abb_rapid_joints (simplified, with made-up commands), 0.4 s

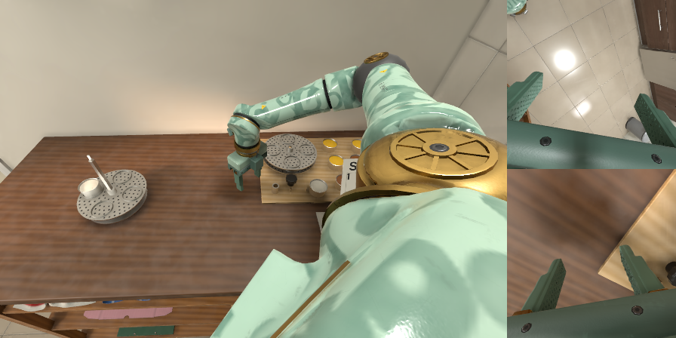R joints 77 74 -102 99 -121 76 14, 386 -442 71, -1 -1 -100, -13 -99 1, 66. L joints 134 24 -127 114 158 -113 108, 350 209 327, -19 48 -86, 4 88 48, 110. Torso joints 422. Base. Head -53 46. Camera 89 -64 610, 41 -56 -72, -80 -60 0
T_ROB_R: MoveAbsJ [76.9,74.2,-102.0,99.2,-121.3,75.6,14.3], v10, fine, tool0;
T_ROB_R: g_MoveTo 65.6;
T_ROB_L: MoveAbsJ [134.4,23.6,-127.4,114.4,158.2,-112.9,107.7], v10, fine, tool0;
T_ROB_L: g_MoveTo 110.0;
Set_torso [421.6];
Set_base [0.0,0.0,0.0];
Set_head [-53.5,45.7];

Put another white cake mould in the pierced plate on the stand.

T_ROB_R: MoveAbsJ [76.9,74.1,-102.0,99.2,-121.3,75.7,14.3], v200, fine, tool0;
T_ROB_L: MoveAbsJ [134.3,23.6,-127.5,114.4,158.2,-113.0,107.7], v150, fine, tool0;
Set_base [-35.1,-29.7,-1.6];
